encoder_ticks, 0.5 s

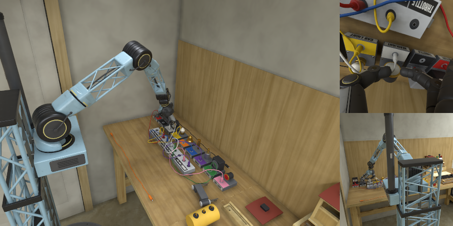R joints -9 56 21 89 -44 21 -49, 825 330 94, 30 15 -94, -28 96 6, 18, tips 0 -23 158, 30 124 158, 0 18 161, -30 125 157. Torso joints 664. Base. Camera 112 -981 973, 42 77 -47, 89 -46 5
1946,2691,2286,3063,1551,2290,1493,18,0,-23,158,30,124,158,0,18,161,-30,125,157,664,0,0,2048

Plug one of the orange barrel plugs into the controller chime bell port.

1992,2588,2338,3124,1582,2360,1450,15,0,-20,158,30,125,157,0,18,161,-30,125,157,664,0,0,2048
